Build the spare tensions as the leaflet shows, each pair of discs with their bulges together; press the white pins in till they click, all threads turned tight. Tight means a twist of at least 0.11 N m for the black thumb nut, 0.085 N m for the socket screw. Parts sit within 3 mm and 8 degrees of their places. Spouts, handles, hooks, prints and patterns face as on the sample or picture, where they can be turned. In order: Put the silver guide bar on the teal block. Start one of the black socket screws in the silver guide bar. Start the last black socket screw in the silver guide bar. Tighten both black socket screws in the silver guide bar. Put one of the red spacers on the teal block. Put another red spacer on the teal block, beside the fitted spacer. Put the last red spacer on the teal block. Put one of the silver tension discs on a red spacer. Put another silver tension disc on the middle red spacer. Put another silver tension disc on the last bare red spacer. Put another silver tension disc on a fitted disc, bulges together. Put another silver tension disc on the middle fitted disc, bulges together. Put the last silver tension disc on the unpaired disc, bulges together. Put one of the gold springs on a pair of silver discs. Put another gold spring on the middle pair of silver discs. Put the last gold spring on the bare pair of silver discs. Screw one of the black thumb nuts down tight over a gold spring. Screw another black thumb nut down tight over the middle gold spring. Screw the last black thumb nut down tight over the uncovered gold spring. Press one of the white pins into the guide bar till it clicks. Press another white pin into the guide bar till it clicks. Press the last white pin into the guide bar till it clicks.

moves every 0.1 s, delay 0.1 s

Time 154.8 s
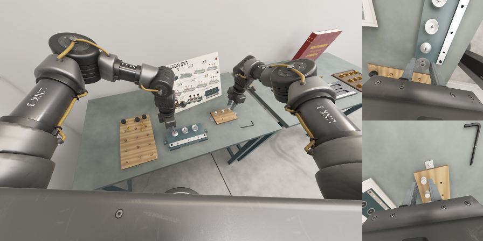C554 R583651388500600500530500405029e586559329 L488640339500600500529500404036e431545336

L509509501e508508501
L502509501
L499508500
L499504500
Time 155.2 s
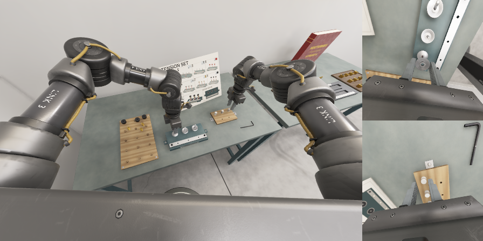C554 R583651388500600500530500405029e586558329 L492644340500600500529500404036e438547336

hold
hold
hold
L500502500
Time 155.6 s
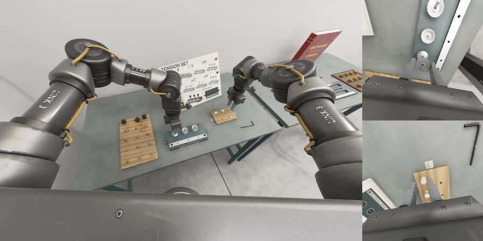C554 R583651388500600500530500405029e585559329 L492644340500600500529500404036e437548336

L500504499
L501506499
L501506500
L500508500
